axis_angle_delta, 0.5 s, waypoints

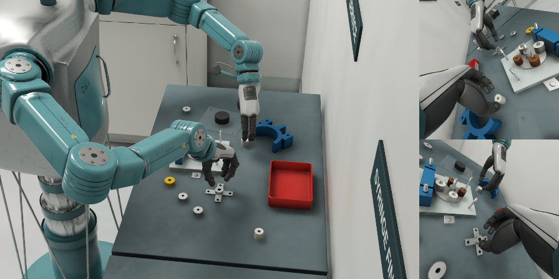R 485 -139 52, 0 0 -100, 70 72 0, 26, tips 15 27 124, 24 70 126, 6 66 125. L 540 71 49, 0 0 -100, -26 97 0, 31, tips 15 -24 124, 23 -70 125, 7 -70 125. Base. Camera 600 -1296 1062, -9 79 -61, 99 12 0

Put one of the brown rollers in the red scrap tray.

right position: -2.5 9.8 5.4; rotation: 0.00 -0.01 1.00 22.6; gripper: 2.8; thumb: 0.0 -0.2 0.0; index: -0.1 -0.2 0.0; middle: 0.1 0.2 0.1
left position: 0.0 0.0 0.0; gripper: 3.1; thumb: 0.0 0.0 0.0; index: 0.0 0.0 0.0; middle: 0.0 0.0 0.1
base: 0.0 0.0 0.0
